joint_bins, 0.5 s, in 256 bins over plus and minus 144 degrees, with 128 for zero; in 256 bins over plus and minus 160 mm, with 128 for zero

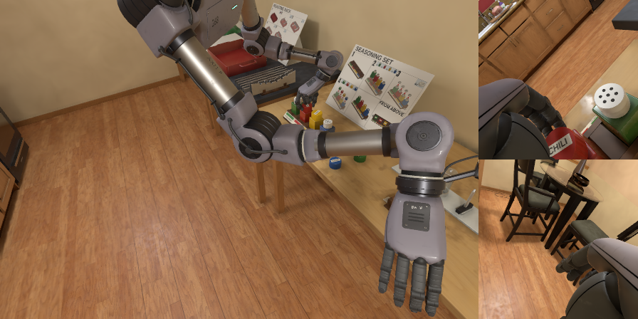R joints 31 5 74 -35 -95 85, 576 -420 324, 13 -4 -99, -2 -100 3, 96, tips 15 -12 123, 26 105 124, 5 106 125, -16 106 122, -40 102 103. L joints -12 29 92 49 -111 -147, 213 416 107, 2 -1 -100, 86 50 1, 37, tips 16 -20 124, 23 -72 125, 5 -71 125, -12 -43 56, -28 -40 50. Torso joints 779. Base. Camera 447 -735 809, -36 67 -64, 92 37 -13

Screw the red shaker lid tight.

128 128 128 128 128 128 255 128 128 128 128 128 128 128 128 128 128 128 128 128 128 128 128 128 128 129 128 128 63 126 151 135 129 116 130 128 117 131 128 128 128 128 128 128 128 128 128 128
